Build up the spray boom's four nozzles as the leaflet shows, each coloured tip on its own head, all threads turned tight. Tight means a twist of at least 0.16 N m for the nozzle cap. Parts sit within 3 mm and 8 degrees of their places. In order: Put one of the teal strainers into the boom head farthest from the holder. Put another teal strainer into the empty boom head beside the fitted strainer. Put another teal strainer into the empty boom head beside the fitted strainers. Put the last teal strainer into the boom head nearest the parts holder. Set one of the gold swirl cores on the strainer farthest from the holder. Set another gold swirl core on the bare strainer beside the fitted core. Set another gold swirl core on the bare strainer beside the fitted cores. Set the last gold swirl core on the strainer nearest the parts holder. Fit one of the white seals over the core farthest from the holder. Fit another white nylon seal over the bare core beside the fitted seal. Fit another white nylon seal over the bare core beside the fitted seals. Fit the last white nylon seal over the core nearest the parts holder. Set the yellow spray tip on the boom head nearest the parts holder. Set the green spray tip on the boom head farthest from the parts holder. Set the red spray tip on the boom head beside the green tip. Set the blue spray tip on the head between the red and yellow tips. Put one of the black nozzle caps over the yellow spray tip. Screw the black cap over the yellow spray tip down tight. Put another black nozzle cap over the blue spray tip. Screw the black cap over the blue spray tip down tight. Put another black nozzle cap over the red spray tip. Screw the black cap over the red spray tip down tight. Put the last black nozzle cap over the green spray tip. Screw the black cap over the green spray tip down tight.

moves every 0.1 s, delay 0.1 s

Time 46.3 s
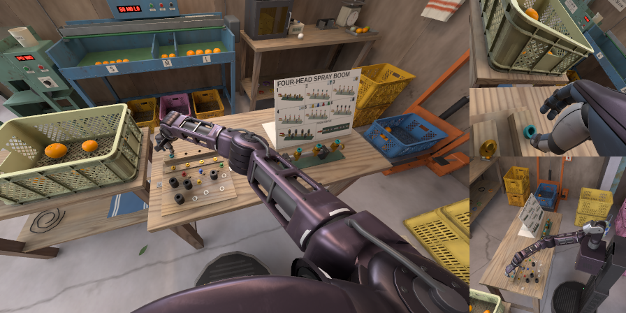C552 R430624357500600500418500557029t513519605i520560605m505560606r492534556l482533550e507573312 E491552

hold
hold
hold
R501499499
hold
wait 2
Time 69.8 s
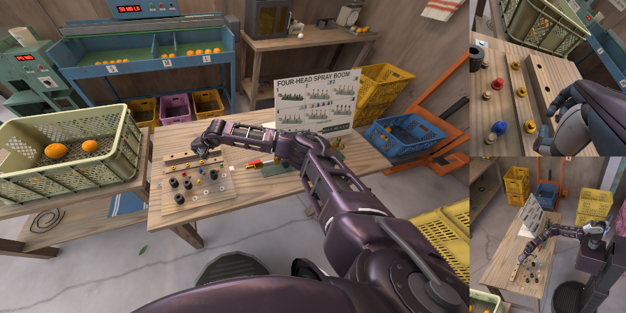C552 R463628352500600499415501553007t515526591i515553592m505537562r492534555l482533550e546578317 E491552

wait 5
R500500499
hold
R500500499
hold
hold
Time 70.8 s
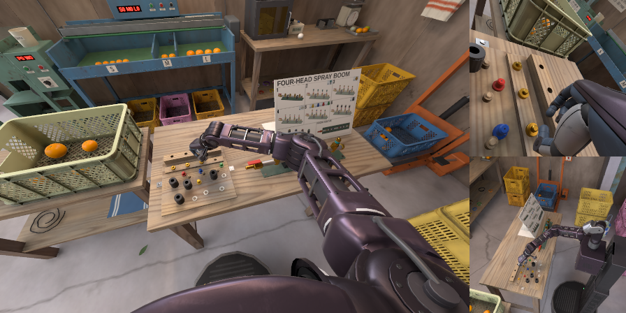C552 R462629352500600500415500553007t515526591i515553592m505537562r492534555l482533550e544578316 E491552

R500503499
R500507499
R500511499e499502499
R499512499
R499511499
R499510499
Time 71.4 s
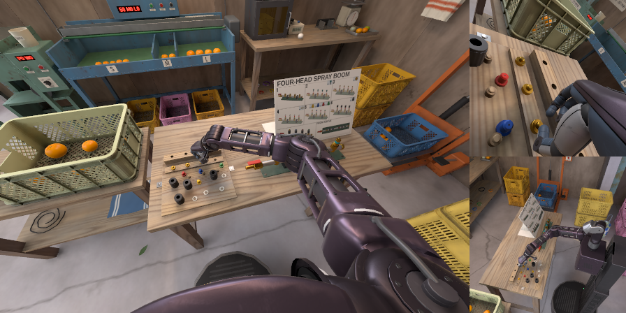C552 R462634352500600500415500553007t515526591i515553592m505537562r492534555l482533550e544580316 E491552

R499506499
R499503499t500505500i501495500
R499501499500499500500
Ri500495500
Rt499500500i500495500
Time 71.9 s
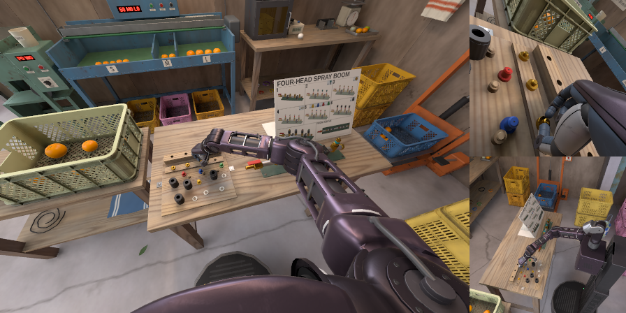C552 R462637352500600500415500553002t515529591i516549592m505537562r492534555l482533550e543581315 E491552

Rt500500499i500498499
Rt501503497i501496497m500500498r500500498l500500498
Rt501507496i501495496m500500497l501500498
Rt501506497r500500498
Rt501507497i501494497m500500497r500500498l501501498
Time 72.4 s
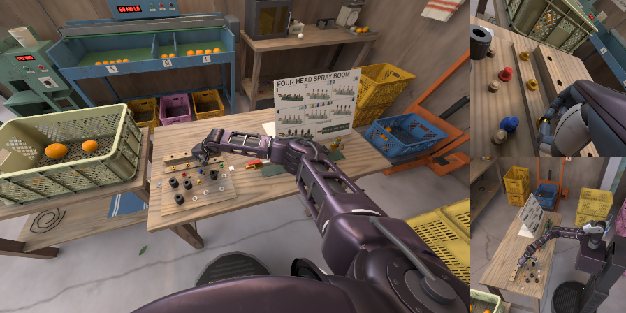C552 R462637352500600500415500552000t515529590i516547591m505537560r492534554l482533549e543581315 E491552

Rt500505498i500496498r500500498l501500498
R500496499t500503499i500498499m500500497r500500498l500500498
R500491499r500500498l500500498
R499484499
R501478499r500501499l500501499
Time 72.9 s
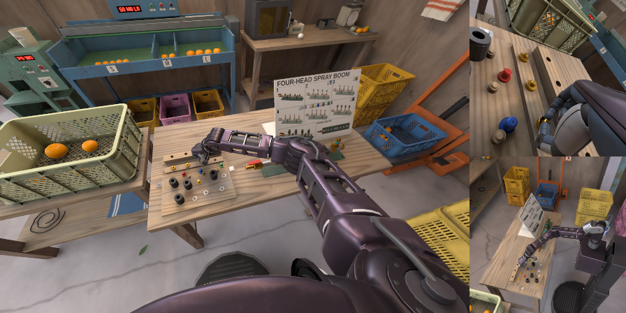C552 R462635352500600500415500552000t515529590i515547591m505537556r492534551l482533546e544580316 E491552

R511475499
R524475500i500496499
R538477502
R549483503i501496498r500500499
R553487503t500505498i501495497m500501499l500501499e546486490
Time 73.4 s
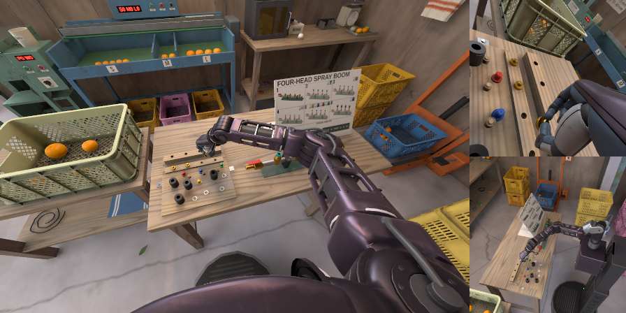C552 R475623353500600500415500552000t515529590i515547592m505537556r492535550l482534545e559574315 E491552

R555488503m500501498r500501498
R554489502t501506498i501494497l500501499
R554489502t501507497i501494496m500500498l500500499
R554489503r500501499l500500499
R555489503i501494497
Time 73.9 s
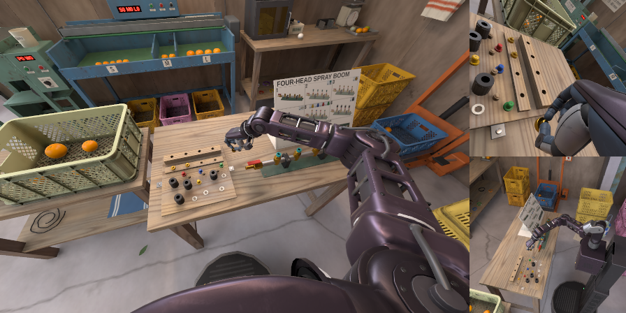C552 R500617355500600500415500552000t515529591i515547592m505538554r492536548l482535544e577569309 E491552

R555489503t501504498i501496498
R555490503m500500501r500499501l500500501
R555491503t500504499m500500502
R555494503m500500503r500499502
R555495503l501499501e519490480
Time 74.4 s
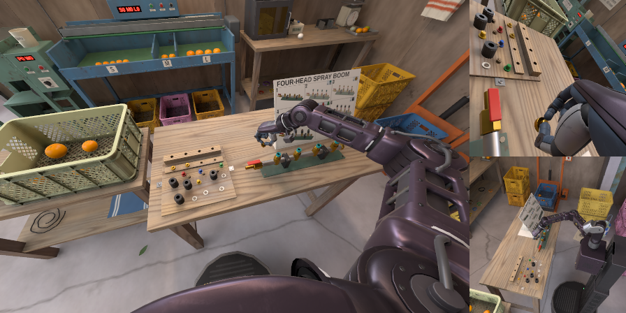C552 R530612357500600500415500552000t515529591i516547592m505537554r492536548l481535544e594564297 E491552

R555497503
R555497503
R556497503
R555498503
R554498503
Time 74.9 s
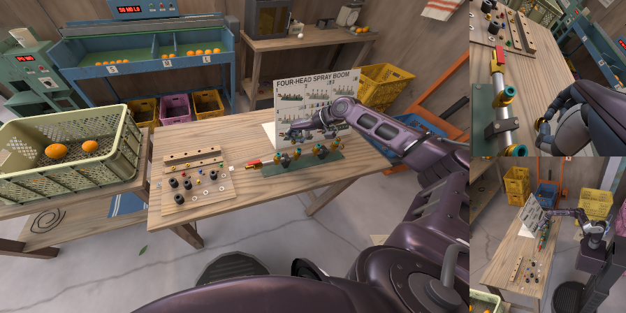C552 R559611359500600500415500552000t514529591i516547592m505537556r492535550l482534545e602561287 E491552

R550500503t501504498
R542503502
R528506502
R515508501
R506505500
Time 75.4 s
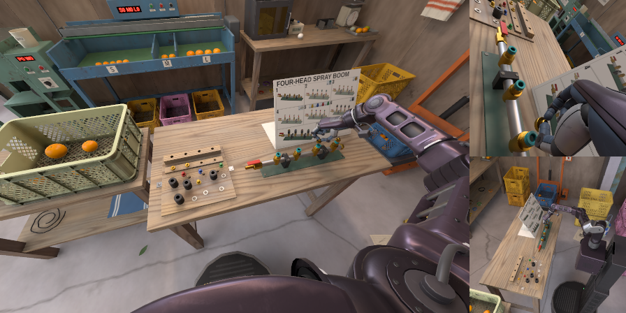C552 R583612361500600500415500552000t515529591i516547592m505537556r492535550l482534545e602561285 E491552

hold
hold
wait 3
R498499500
hold
hold
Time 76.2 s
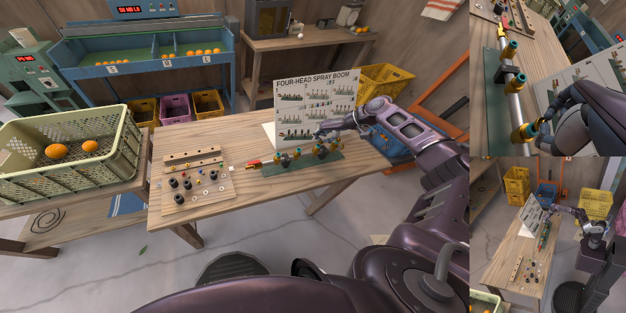C552 R585613361500600500415500552000t515529591i516547592m505537556r492535550l482534545e602562286 E491552

hold
R500501500500501499500
R500503500501501498500
R500504499501500498500
R499505499
R499506499
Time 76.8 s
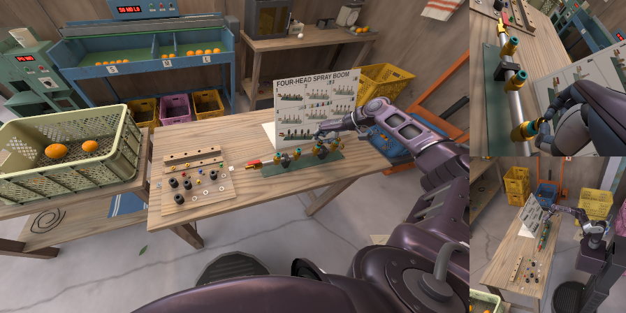C552 R585615361502600501415502553000t515529591i516547592m505537556r492535550l482534545e602562286 E491552

R498506499
hold
hold
hold
hold
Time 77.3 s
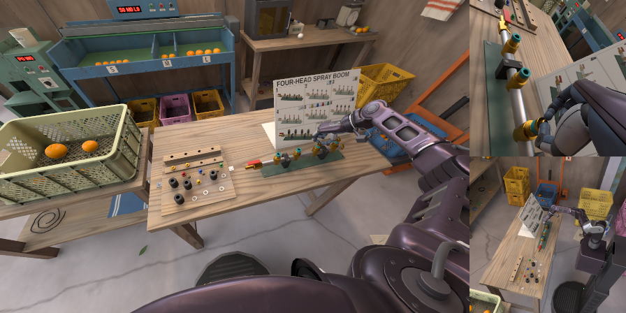C552 R585617361502600501415502553000t515529591i516547592m505537556r492535550l482534545e602563286 E491552

Rt500502499i500498499
R499500499500499500500t499500500i500499500
Rt500498500i500502500
R499498500500499500500t500495500i500505500
R499492500
R495486499t500498500i499504500m500499503r500500502l500500501
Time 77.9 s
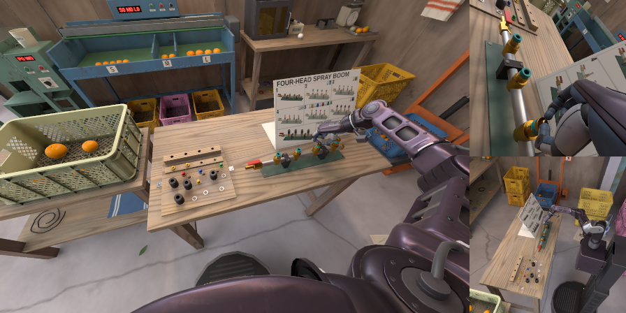C552 R585616361502600501414501552005t515526591i516550592m505537556r492535550l482534545e602562286 E491552

R483484497500499500500m500499504r500500503l500499502e503491498
R469487496m500500505l500498503
R456494495500499500500
R446500495500498500500m500500502r500500502l500500501
R442504495l500500501
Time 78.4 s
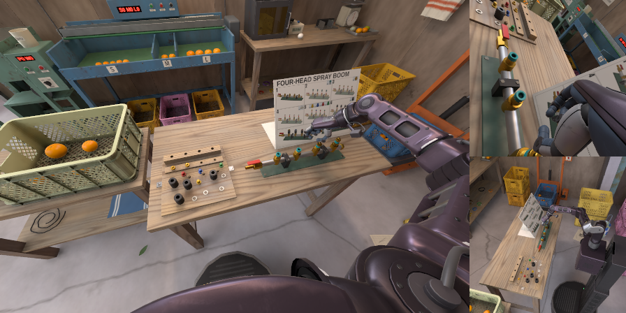C552 R573611360502600501414502551007t514525591i515553592m505537561r492535552l482532548e603560285 E491552

R442505494500498501500m500500501
R443505494500498501500r500499501l500500501
R444505494500498500500e487503517
R443506494500498500500r500499501l500501501
R443506494500498501500
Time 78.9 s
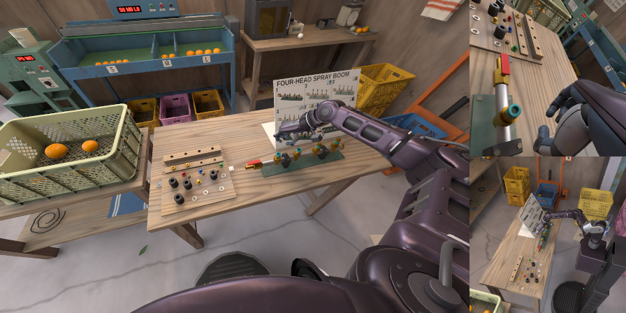C552 R541614357502600501412502547007t514525591i515553592m505537562r492534555l482532549e596563294 E491552

R443507494500498501500
R443507495
R443506494500498500500
R443507494500498500500
R444507494500498501500e466508522
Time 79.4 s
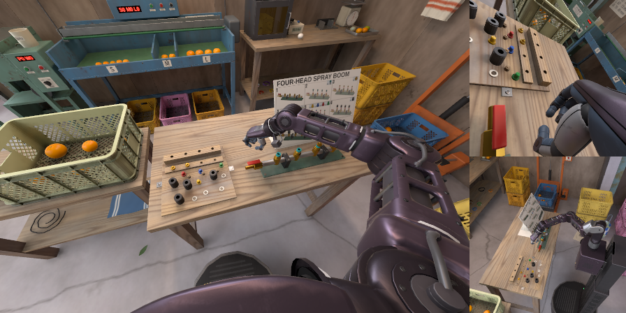C552 R514617355502600500410501544007t514525591i515553592m505537562r492534555l482533550e585567303 E491552

R444507494500498501500e463507521
R444507494e461507519
R444507494500498500500
R443507494
R443508494501498501500
